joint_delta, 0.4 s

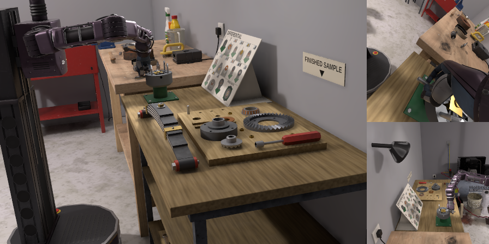R joints 99 18 -107 95 112 -54 -28, 435 57 102, -2 -22 -98, -13 97 -21, 0, tips 15 30 90, 15 47 91, 6 37 53, -9 35 47, -18 35 42. Torso joints 640. Base. Camera 528 -1906 514, 4 95 -31, 100 -6 -7

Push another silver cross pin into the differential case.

R517506486539443537530500t501505498i501495497m500500500r500500500l500500500 B500500500
